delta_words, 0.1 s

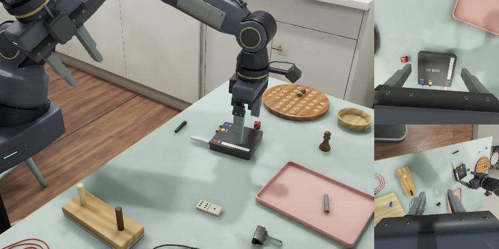R -169 306 630, 35 89 29, 62 -45 65, 48. L 136 542 818, -1 100 1, -44 0 -90, 110. Camera 606, 0 55 83, 100 0 0

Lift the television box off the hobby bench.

R right 0 L down 4 away 1
